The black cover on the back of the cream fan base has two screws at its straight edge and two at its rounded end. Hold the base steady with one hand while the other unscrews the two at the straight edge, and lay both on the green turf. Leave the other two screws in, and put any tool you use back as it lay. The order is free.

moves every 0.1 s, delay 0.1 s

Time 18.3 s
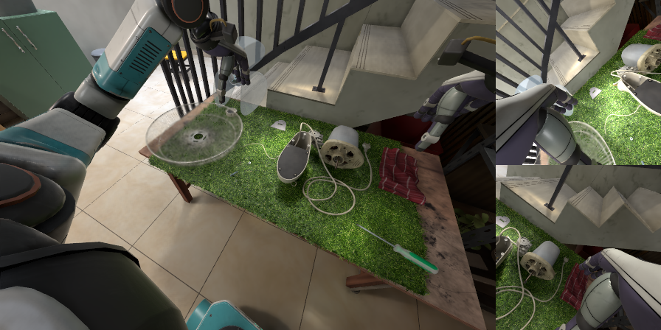C551 R590555319500600500555500584093t515490622i521603619m504605623r487605619l472601598e617538232 L491555363500600500445500416093t515510622i521397619m504395623r487394619l472398598e413554322

hold
R502503497500496500500t500504500i500497501m500496500r500496500l500498501 L504502500500503500500
R504508492501491500500t500507500i500494502m500493500r500493500l500495503 L510506500501506499500
R508514487501485499500t500510500i500491503m500490500r500490500l500493504 L517511501502511499500
R509519483501479499500t500510500i500490503m500489500r500490500l500493503 L523515501503515499500
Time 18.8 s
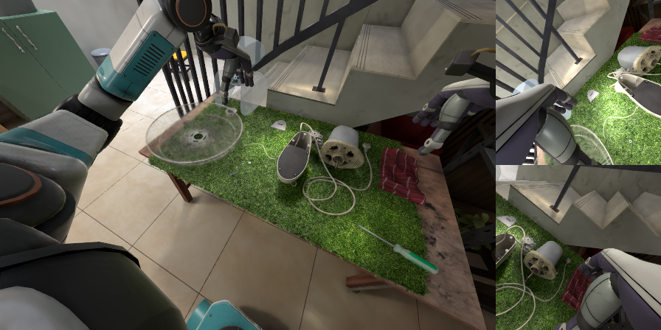C551 R592558316501600501543499590086t515497622i521598621m504598623r488598620l472597601e619540226 L495558363501600501438501422093t515510622i521397619m504395623r487394619l472398598e414556322

R510520483501476499500t500511500i500489502m500489500r500490500l501493503 L526517502503517498500
R510519483501475499500t500511500i500489501m500489500r500489500l501493503 L527518502503517498500
R509518484501475500500t500510500i500489501m500489500r500489500l500494502 L526517502504518498500
R509517485501475500500t500507500i500490500m500489500r500489500l500493502 L526517502504518497500
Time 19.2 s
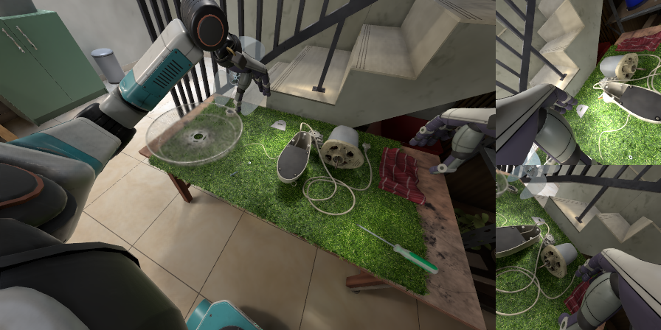C551 R596567309501600502507498600059t515510622i521583623m504584623r488584620l472588605e621544209 L507566364504600505420506441093t515510622i521397619m504395623r487394619l472398598e420562323

R509516486502475499500t500506500i500496500m500495500r500496500l500492502 L525517501503518497500
R508515487502475499500t500505500i500498500m500496500r500496500l500493502 L525517501503518498500
R508515487501475499500m500499500l500495501 L525516502503517498500
R508515487501475499500t501507498i500491499m500495499 L525516502503517498500
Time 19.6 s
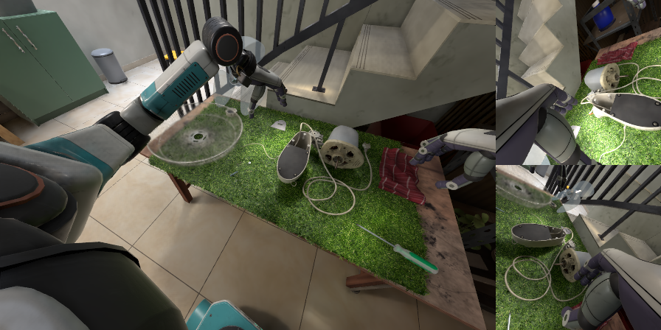C551 R600573304501600505475495597047t515517622i521579623m504578623r488578620l472580607e622545202 L517572365508599508408511462093t515510622i521397619m504395623r487394619l472398598e424565323

R507514488501474499500t500497500i500499500m500499500l500501500 L525516502503518498500
R507513488501474499500t500499500i500499500l501500500 L525516502504518498500
R507513489501475499500t500505499i500498500m500499500l500499500e499503501 L525517502504518498500
R507513489501475499500t500502500i500501500m500501500e499503503 L525517502503518498500
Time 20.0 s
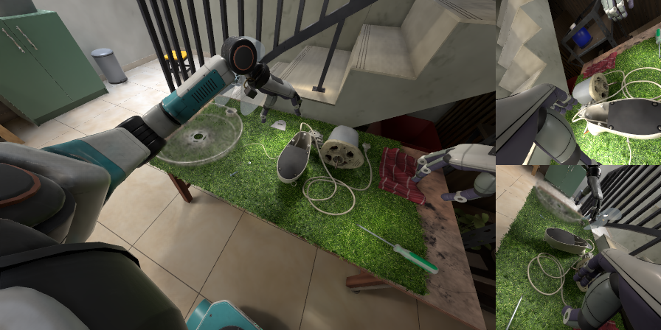C551 R603580298500600507437494577042t515519622i521575623m504576623r488577620l473579607e621548198 L529581366514599510401515492093t515510622i521397619m504395623r487394619l472398598e435570325

R507513489501475499500i500501500e499504506 L525516502503517497500
R506514489501475499500m500501500 L525517502503517498500
R506513488501474498500 L526517502503518498500
R507512489501474498500 L527518502503518498500
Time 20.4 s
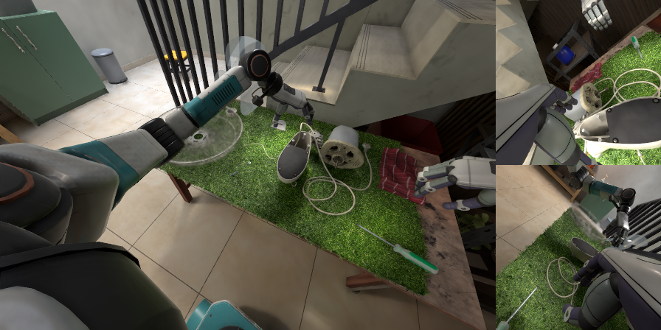C551 R606585294498600509415494552041t515520622i521576623m504576623r488577620l472578607e621549200 L539587367519598509403517516093t515510622i521397619m504395623r487394619l472398598e444571326

R507513489501475499500 L525518503503516498500
R507513489501475499500 L522519503503514498500
R507513488501475499500 L516520503503510499500
R507513489501475499500 L510521503502506499500
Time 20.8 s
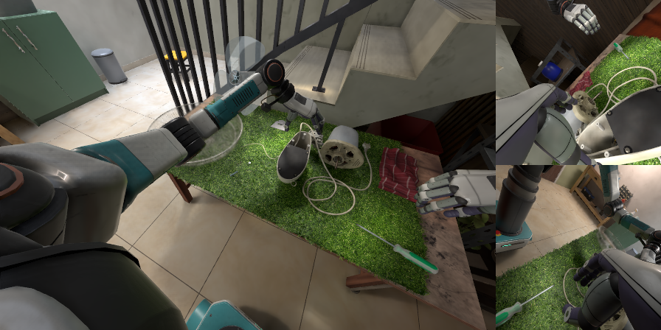C551 R609592289496599510401495511042t515519622i521576623m504576623r488577620l472578607e619552207 L551597369524597508410519540093t515510622i521397619m504395623r487394619l472398598e459571326

R507514488501475498500 L504516502
R507514488501475498500 L501507501
R508514487501475499500e499499511 L500501500
R508516487501475499500
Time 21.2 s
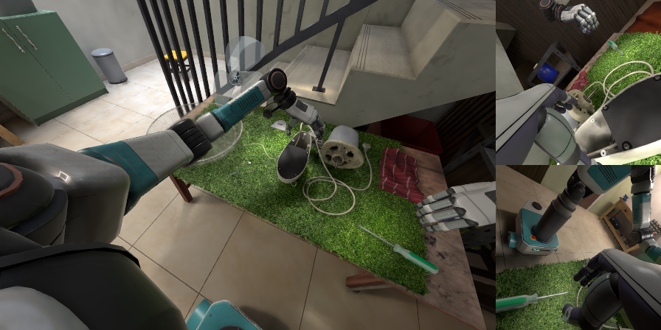C551 R612598283494599510404497473042t515519622i521576623m504576623r488577620l472578607e619553212 L552601369525597508411519542093t515510622i521397619m504395623r487394619l472398598e461572326

R509516486501475499500e500497508
R509517485501475499500e501492506
R510518485501475498500e502490504
R510520484501475498500e502493502
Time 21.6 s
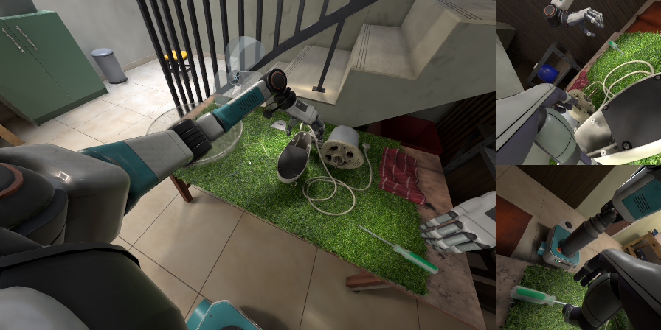C551 R616606277492599509420499439042t515519622i521576623m504576623r488577620l472578607e619551215 L552602369525597509411519542093t515510622i521397619m504395623r487394619l472398598e461572326

R510522484501477499500e502494501
R509523485501480499500e501497500
R506525489501486499500
R503526494500493500500
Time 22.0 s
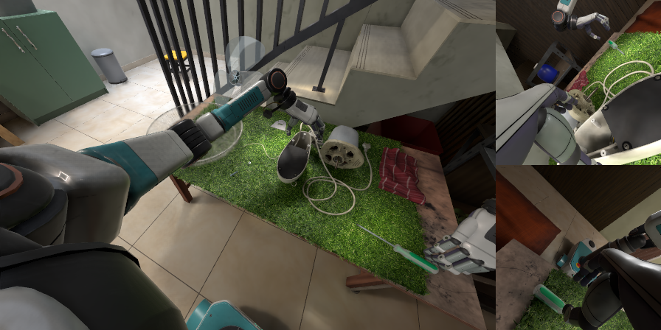C551 R620616271491599508441501419042t515519622i521576623m504576623r488577620l472578607e619550215 L552601369525597508411519542093t515510622i521397619m504395623r487394619l472398598e461572326

R501519498500497500500
R500508499
hold
hold
